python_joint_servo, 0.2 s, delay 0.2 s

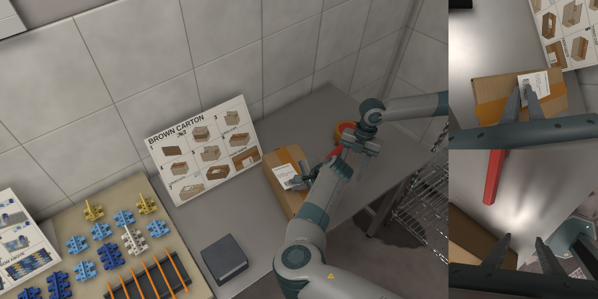R joints 50 46 -67 89 77 -74 -64, 589 -278 92, -4 26 -96, -99 -17 0, 60. L joints 65 6 -94 80 34 -70 -29, 700 -90 130, 53 -9 -84, 75 -41 52, 16. Torso joints 872. Base. Camera 375 471 1077, 50 -42 -76, -72 -69 -10
right.servo_j([0.865, 0.808, -1.176, 1.547, 1.340, -1.293, -1.111])
right.gripper.move(0.060)
left.servo_j([1.135, 0.099, -1.642, 1.399, 0.591, -1.214, -0.513])
left.gripper.move(0.016)
torso.move(0.872)
base.move(0.000, 0.000, 0.000)

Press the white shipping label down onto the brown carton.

left.servo_j([1.142, 0.086, -1.636, 1.369, 0.652, -1.228, -0.552])
